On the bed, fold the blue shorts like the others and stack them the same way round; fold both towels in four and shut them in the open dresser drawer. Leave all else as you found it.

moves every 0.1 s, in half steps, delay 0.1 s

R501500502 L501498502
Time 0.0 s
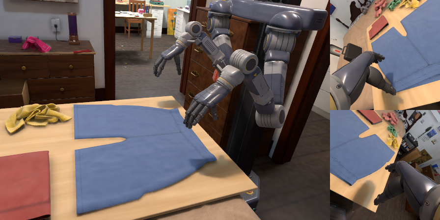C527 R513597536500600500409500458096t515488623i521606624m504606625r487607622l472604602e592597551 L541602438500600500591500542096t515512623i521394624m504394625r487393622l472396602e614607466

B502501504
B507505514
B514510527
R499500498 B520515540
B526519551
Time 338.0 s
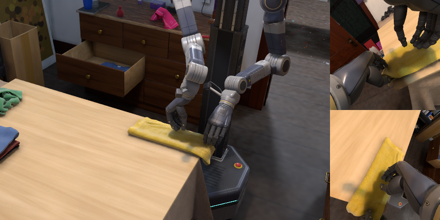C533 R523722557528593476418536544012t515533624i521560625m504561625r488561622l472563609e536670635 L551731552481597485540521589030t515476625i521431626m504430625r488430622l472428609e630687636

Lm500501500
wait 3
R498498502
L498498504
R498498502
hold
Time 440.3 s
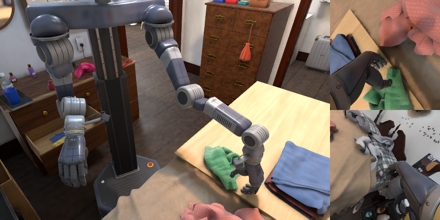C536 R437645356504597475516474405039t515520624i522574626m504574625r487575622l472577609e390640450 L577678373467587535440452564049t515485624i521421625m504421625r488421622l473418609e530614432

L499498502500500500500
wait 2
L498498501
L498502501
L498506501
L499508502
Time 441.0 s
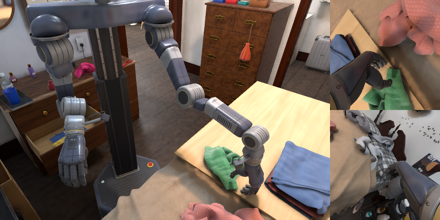C536 R437645356504597475516475405039t515520624i522574626m504574625r487575622l472577609e390640450 L577679373467587535440451564049t515485624i521421625m504421625r488421622l473418609e531614432

L499508502
L501508502
L501508502
L499508502
L499508502
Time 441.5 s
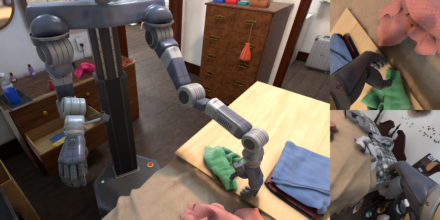C536 R437645356504597475516474405039t515520624i522574626m504574625r487575622l472577609e390640450 L577682372467587535440451564049t515485624i521421625m504421625r488421622l473418609e531613432

L499510502
L499498502
Li500496500
Li500497500
hold
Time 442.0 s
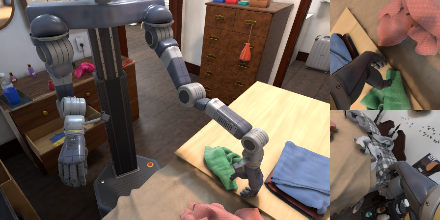C536 R437645356504597475516475405039t515520624i522574626m504574625r487575622l472577609e390640450 L577682372467587535440451564048t515485624i521422625m504421625r488421622l473418609e532612432

Li500497501
Li500497501
L497500503t500499500i500499501m500501500r500501500
L494500508i500499500l500501500
L490502511t500498500i500501500r500502500
L487502514t501496500i500503500l500502500
L487502514t501491499i500505499m500502499r500502500l500503500
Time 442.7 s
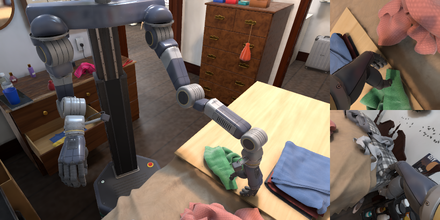C536 R437645356504597475516475405039t515520624i522574626m504574625r487575622l472577609e390640450 L576682373467588535440452564047t515484624i521422626m504422625r488422622l473419609e530615433

L488500511t501487498i500507499m500504499
L490500509t501487498i500507499m500505500r500503500l500503500
L492500508i500506500m500504500r500507500l500507500
L496498507t499506502i500499501m500500501r500502500l500501500
L496500507t499506502i500498501m500500501r500506500l500506500
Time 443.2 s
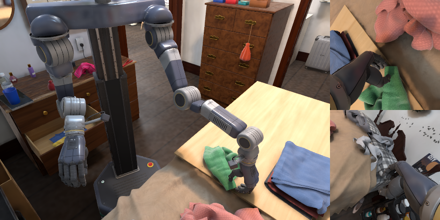C536 R437645356504597475516475405039t515520624i522574626m504574625r487575622l472577609e390640450 L574683376467587535440451564024t516469622i521432625m504427625r488428622l473426609e527619435

L495500505t500499500i500502500m500502500r500505500l500506500
L495500505t501489498i500506499m500504499
L495500505t501487497i500508498m500504499r500503500
Lt500492498i500505499m500503499r500503500l500502500
Lt500499500i500501500m500502500r500503500l500503500
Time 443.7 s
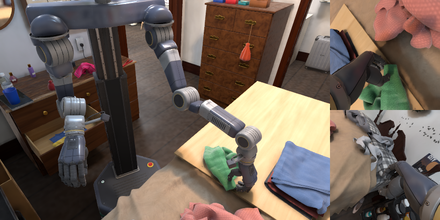C536 R437645356504597475516474405039t515520624i522574626m504574625r487575622l472577609e390640450 L573683377467587535440451564017t516465622i521435624m504430624r488433622l473431610e526620436

Lt499503502r500503500
Lt499504502l500502500
L497498503r500502500l500502500
Lt500495499i500503500m500503500l500502500
Lt501490497i500506499m500504500
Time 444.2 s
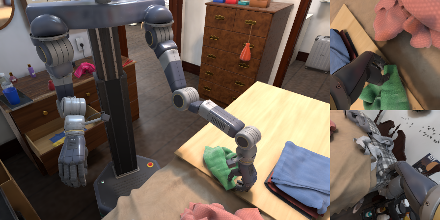C536 R437645356504597475516475405039t515520624i522574626m504574625r487575622l472577609e390640450 L573683377467587535440451564015t515465623i521437624m504432624r488438622l473436610e526620436

L498496501t501490497m500504500r500501500l500501500
L500494500t501492497i500505499m500504499r500503500l500502500
L500494500l500503500
L501494502i499504499
Lm500501500r500501500
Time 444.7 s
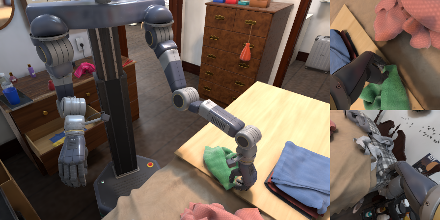C536 R437645356504597475516475405039t515520624i522574626m504574625r487575622l472577609e390640450 L573682377467587535440451564002t516457621i521442624m504438624r488441622l473439610e526620436

Lt500495499m500501500r500501500
Li500504499l500501500
L498496501i500505499m500501500r500501500
Lt501495498m500502500r500501500l500502500
Lt501494498i500506498r500502500
L499498502i500506498
Lm500501500
Li500507498r500501500l500501500
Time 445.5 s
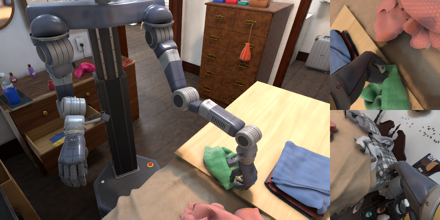C536 R437645356504597475516474405039t515520624i522574626m504574625r487575622l472577609e390640450 L573682377467587535440451564001t516457622i521442625m504441624r488444622l473442610e526620436

Lm500501500
Lt501493498
Lm500501500
Lr500501500l500501500
L499494502499500498500t500492497i499508498m500501500
L496484507497500497500
L495472512495500495500m500501500r500501500l500501500
L493460514495500495500i500509497m500502500
L492452517494500493500t501491497r500501500l500501500
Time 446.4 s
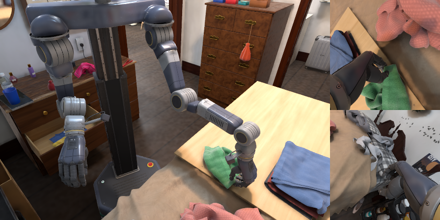C536 R437645356504597475516475405039t515520624i522574626m504574625r487575622l472577609e390640450 L573677378469589533439455565000t516457622i521442625m504442624r488445622l473443610e523624439

L491448521492500492500
L488444526492502492500r500501500l500501500
L487440530490502492500
L488438532489502490500m500502499r500501500
L487436537489502490500t500491496
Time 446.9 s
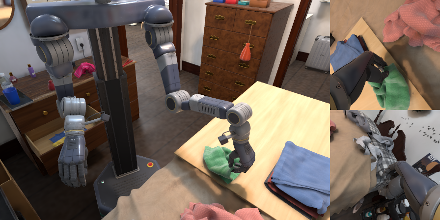C536 R437645356504597475516475405039t515520624i522574626m504574625r487575622l472577609e391640450 L570662384477594525436466569000t516456622i521442625m504443624r488447622l473445609e517630446

L487436537489502490500
L487438538489502490500
L486442541489502490500
L488446540489500490500
L489450538489500490500
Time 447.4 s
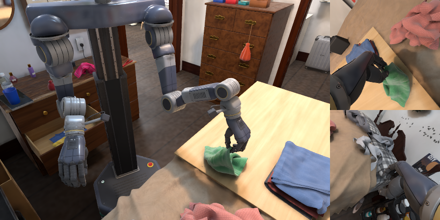C536 R437645356504597475516475405039t515520624i522574626m504574625r487575622l472577609e391640450 L567646394487598514435481573000t516456622i521442625m504443624r488447622l473445609e514635452

L489456536492502492500
L490464532494502493500
L492468525495502495500
L493476520495500497500
L495488512498500499500
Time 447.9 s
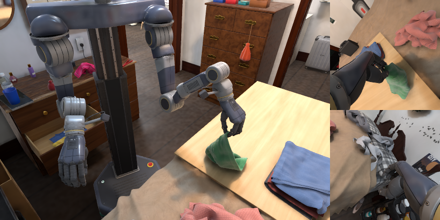C536 R437645356504597475516475405039t515520624i522574626m504574625r487575622l472577609e391640450 L565636402494600508434490575000t516456622i521442625m504443624r488447622l473445609e512636455

hold
hold
hold
hold
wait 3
L497484503495502497500
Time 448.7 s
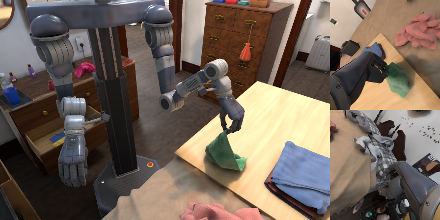C536 R437645356504597475516474405039t515520624i522574626m504574625r487575622l472577609e391640450 L565635403495600507434491575000t516456622i521442625m504443624r488447622l473445609e512636456

L495470505490504492500
L493460506487504489500
L489452505484504488500
L486444504482506486500
L486440502479508485500i499510497
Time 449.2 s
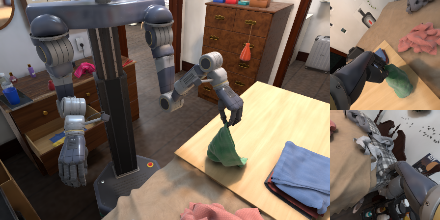C536 R437645356504597475516474405039t515520624i522574626m504574625r487575622l472577609e391640450 L563623403505600494438508578000t516456622i521442625m504443624r488447622l473445609e512636456

L485434498477508483500
L484428496477508483500
L483424492475510484500
L483424490475510482500l500501500
L482422486473512482500
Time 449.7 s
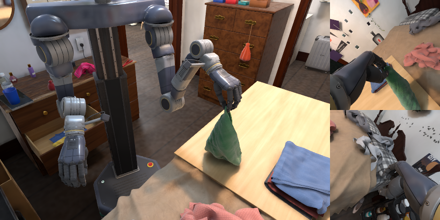C536 R437645356504597475516475405039t515520624i522574626m504574625r487575622l472577609e391640450 L559603400520593470448536578000t516456622i521442626m504443624r488447622l473445610e513635454

L478422479471514485500
L476424473474514486500
L475428469474512488500
L475432467476512488500
L474436465478512487500
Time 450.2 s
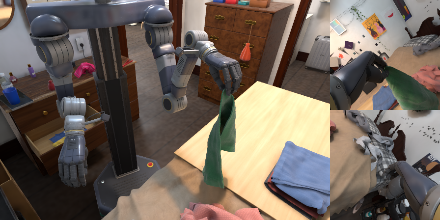C536 R437645356504597475516474405039t515520624i522574626m504574625r487575622l472577609e391640450 L553582391526580446464560571000t516456622i521442626m504443624r488447622l473446609e516631447

L477444467479510489500
L478450471481508490500
L481458474484506494500
L486466479488506495500
L491482488493504496500
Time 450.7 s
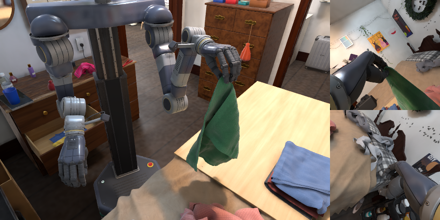C536 R437645356504597475516474405039t515520624i522574626m504574625r487575622l472577609e391640450 L549570383527569433473573563000t516456622i521442626m504443624r488447622l473446609e516629443

hold
hold
hold
hold
hold
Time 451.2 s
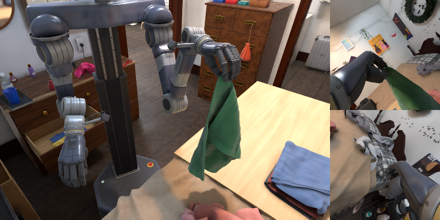C536 R437645356504597475516474405039t515520624i522574626m504574625r487575622l472577609e391640450 L548569382528567431475574562000t516456622i521442626m504443624r488447622l473446609e515629442

L501498504
hold
hold
hold
hold
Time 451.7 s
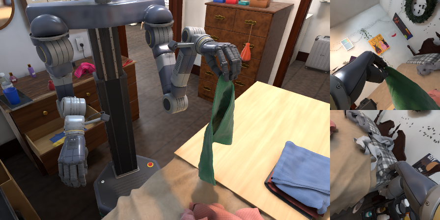C536 R437645356504597475516475405039t515520624i522574626m504574625r487575622l472577609e391640450 L548569382528567431475574562000t516456622i521442626m504443624r488447622l473446609e516629442

hold
hold
hold
hold
hold
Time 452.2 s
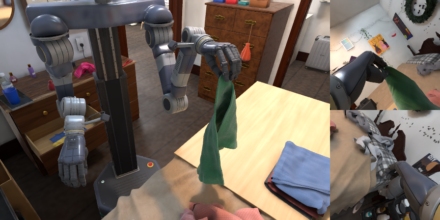C536 R437645356504597475516475405039t515520624i522574626m504574625r487575622l472577609e391640450 L548569382528567431475574562000t516456622i521442626m504443624r488447622l473446609e516629442

hold
hold
hold
hold
hold
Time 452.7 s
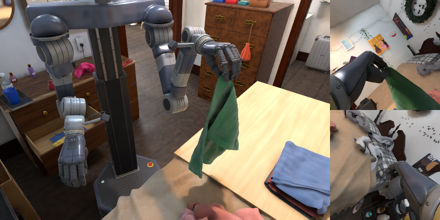C536 R437645356504597475516475405039t515520624i522574626m504574625r487575622l472577609e391640450 L548569382528567431475574562000t516456622i521442626m504443624r488447622l473446609e516629442

hold
hold
hold
hold
hold
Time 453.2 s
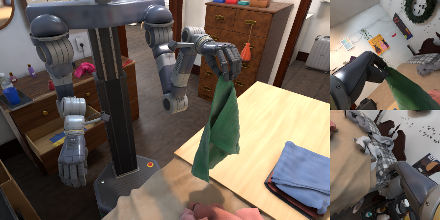C536 R437645356504597475516475405039t515520624i522574626m504574625r487575622l472577609e391640450 L548569382528567431475574562000t516456622i521442626m504443624r488447622l473446609e516629442

hold
hold
hold
hold
hold
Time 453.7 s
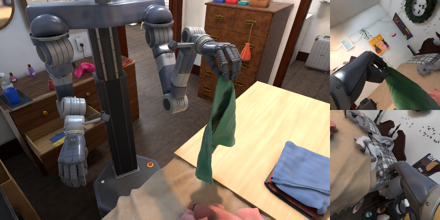C536 R437645356504597475516475405039t515520624i522574626m504574625r487575622l472577609e391640450 L548569382528567431475574562000t516456622i521442626m504443624r488447622l473446609e516629442

hold
hold
hold
hold
hold
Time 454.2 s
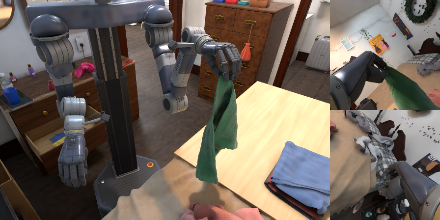C536 R437645356504597475516475405039t515520624i522574626m504574625r487575622l472577609e391640450 L548569382528567431475574562000t516456622i521442626m504443624r488447622l473446609e516629442

hold
hold
hold
hold
hold
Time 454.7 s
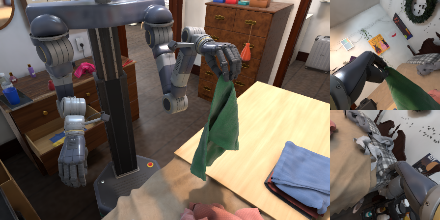C536 R437645356504597475516475405039t515520624i522574626m504574625r487575622l472577609e391640450 L548569382528567431475574562000t516456622i521442626m504443624r488447622l473446609e516629442

hold
hold
hold
hold
hold
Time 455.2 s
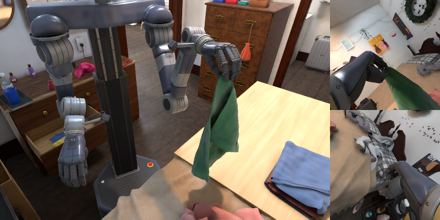C536 R437645356504597475516475405039t515520624i522574626m504574625r487575622l472577609e391640450 L548569382528567431475574562000t516456622i521442626m504443624r488447622l473446609e516629442

hold
hold
hold
hold
hold
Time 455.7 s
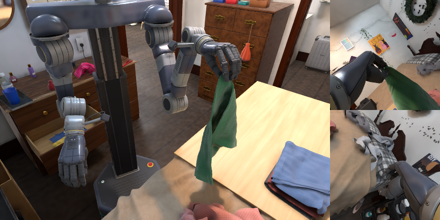C536 R437645356504597475516475405039t515520624i522574626m504574625r487575622l472577609e391640450 L548569382528567431475574562000t516456622i521442626m504443624r488447622l473446609e516629442

hold
hold
hold
hold
hold
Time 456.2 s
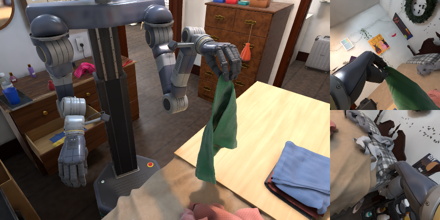C536 R437645356504597475516475405039t515520624i522574626m504574625r487575622l472577609e391640450 L548569382528567431475574562000t516456622i521442626m504443624r488447622l473446609e516629442

B499502501
B498507503
B496513505
B494520507
B492526510
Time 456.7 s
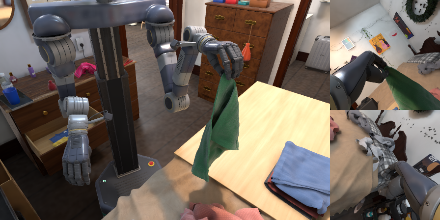C536 R442646359505597475517475405039t515520624i522574626m504574625r487575622l472577609e395640453 L553569386529567431475574562000t516456622i521442626m504443624r488447622l473446609e520629447

B490533513
L503500505 B488538515
B486543517
B484548518
B483552520
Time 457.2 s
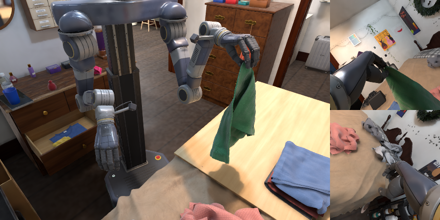C536 R466645375506597475523475406039t515520624i522574626m504574625r487575622l472577609e413640466 L575569409533567433471574560000t516456622i521442626m504443624r488447622l473446609e539629468

B482556522
B481560524
B480563524
Lt501491497 B479564525
B478566526
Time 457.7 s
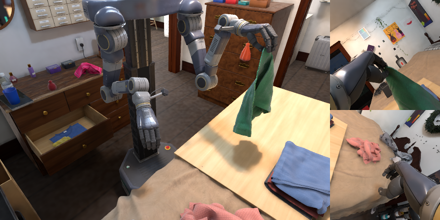C536 R501645402508597476531475409039t515520624i522574626m504574625r487575622l472577609e440640488 L607569446539567436465574557000t516456622i521442626m504443624r488447622l473446609e564629501

B477567527
B477567526
B478567526
Lr500501500 B479566526
B479564525
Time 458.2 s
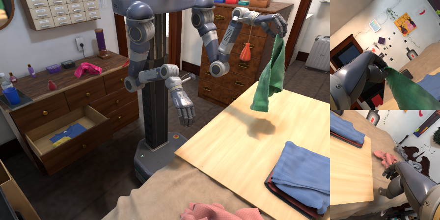C536 R533645433510597477540474412039t515520624i522574626m504574625r487575622l472577609e462640510 L634569487544567440460574554000t516455622i521442626m504443624r488447622l473446609e585629533

B480562524
B481560523
B482556522
B483552521
B484548519
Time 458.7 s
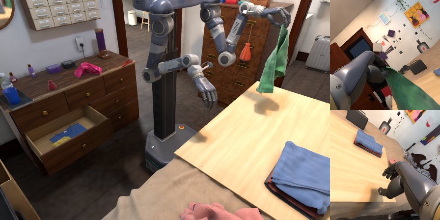C536 R562645466512597478548474416039t515520624i522574626m504574625r487575622l472577609e484640536 L658569529549567444455574550000t516455622i521442626m504443624r488448622l473446609e605629571

B486543517
B488537514
B490531512
B492526510
B494520508
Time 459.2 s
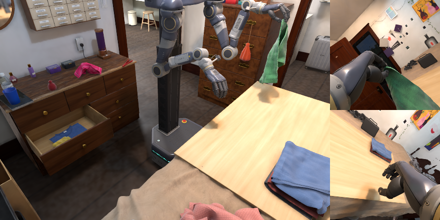C536 R579645488514597478552474419039t515520624i522574626m504574625r487575622l472577609e498640555 L671569556553567447453574547000t516455622i521442626m504443624r488448622l473446609e616629597

B496513505
B498506502
hold
hold
hold
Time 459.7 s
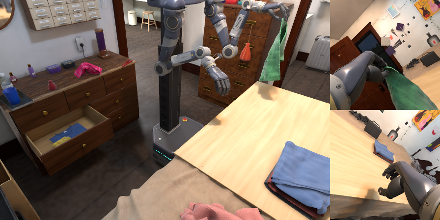C536 R582645493514597479553475419039t515520624i522574626m504574625r487575622l472577609e501640561 L673569562553567448452574547000t516455622i521442626m504443624r488448622l473446609e619629604

hold
hold
hold
hold
hold
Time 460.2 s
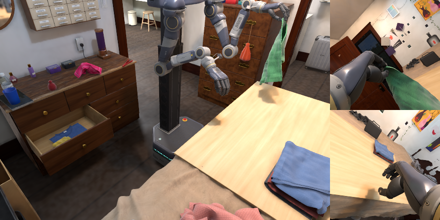C536 R582645493514597479553474419039t515520624i522574626m504574625r487575622l472577609e501640561 L673569562553567448452574547000t516455622i521442626m504443624r488448622l473446609e619629604

hold
hold
hold
hold
hold
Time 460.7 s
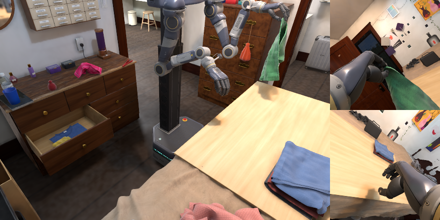C536 R582645493514597479553475419039t515520624i522574626m504574625r487575622l472577609e501640561 L673569562553567448452574547000t516455622i521442626m504443624r488448622l473446609e619629604

hold
hold
hold
hold
hold
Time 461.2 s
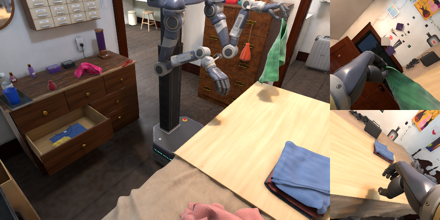C536 R582645493514597479553475419039t515520624i522574626m504574625r487575622l472577609e501640561 L673569562553567448452574547000t516455622i521442626m504443624r488448622l473446609e619629604

hold
hold
hold
hold
hold
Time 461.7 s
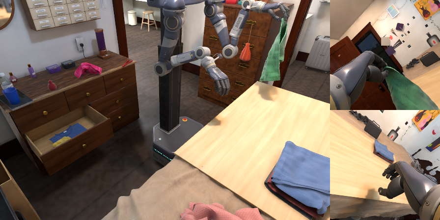C536 R582645493514597479553475419039t515520624i522574626m504574625r487575622l472577609e501640561 L673569562553567448452574547000t516455622i521442626m504443624r488448622l473446609e619629604

hold
hold
hold
hold
hold
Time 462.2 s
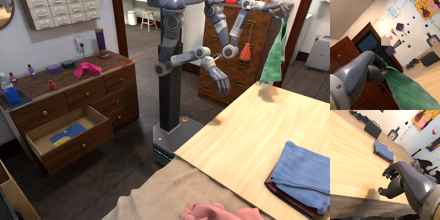C536 R582645493514597479553475419039t515520624i522574626m504574625r487575622l472577609e501640561 L673569562553567448452574547000t516455622i521442626m504443624r488448622l473446609e619629604

hold
hold
hold
hold
hold
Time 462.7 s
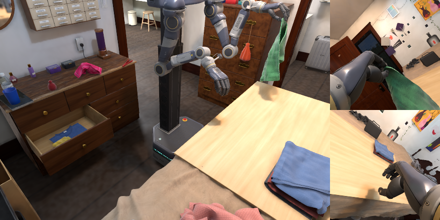C536 R582645493514597479553475419039t515520624i522574626m504574625r487575622l472577609e501640561 L673569562553567448452574547000t516455622i521442626m504443624r488448622l473446609e619629604

hold
hold
hold
hold
hold
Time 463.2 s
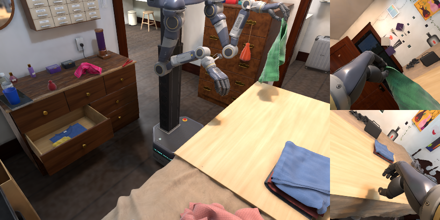C536 R582645493514597479553475419039t515520624i522574626m504574625r487575622l472577609e501640561 L673569562553567448452574547000t516455622i521442626m504443624r488448622l473446609e619629604

hold
hold
hold
hold
hold
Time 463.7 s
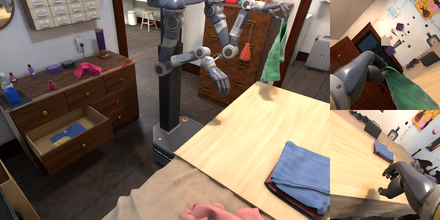C536 R582645493514597479553475419039t515520624i522574626m504574625r487575622l472577609e501640561 L673569562553567448452574547000t516455622i521442626m504443624r488448622l473446609e619629604

hold
hold
hold
hold
hold
